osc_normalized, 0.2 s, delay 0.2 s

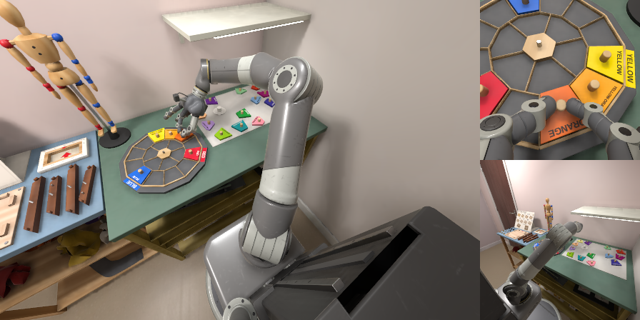R 613 54 57, -7 65 -76, 99 13 2, 11, tips 0 -17 176, 30 110 168, 0 18 178, -30 112 167. Base. Camera 4 118 557, 52 -32 -79, -52 -85 0

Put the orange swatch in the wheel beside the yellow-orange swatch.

[-0.001, -0.005, -0.024, 0.001, 0.001, -0.013, 1.00, 0.000, 0.000, 0.000, 0.000, 0.000, 0.000, 0.000, 0.000, 0.000, 0.000, 0.000, 0.000, 0.000, 0.000, 0.000]
